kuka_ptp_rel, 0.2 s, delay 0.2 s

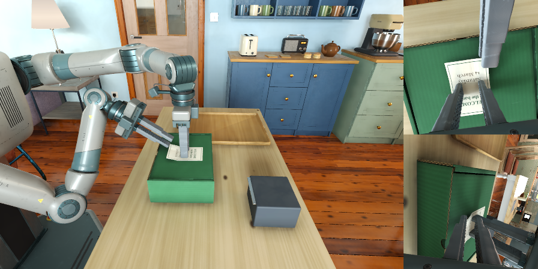R joints 38 -12 -43 117 -29 -110 119, 645 32 110, 86 -10 -51, 51 2 86, 16. L joints 97 7 -90 65 96 -93 59, 707 -3 97, 0 0 -100, -2 100 0, 30. Torso joints 545. Base. Camera 784 -594 497, -3 87 -50, 100 4 1

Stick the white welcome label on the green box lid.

R: PTP_REL {A1 0.09, A2 3.53, A3 7.41, A4 5.84, A5 10.84, A6 -1.47, A7 -5.09}
R: GRIP(18.4)
L: GRIP(30.1)
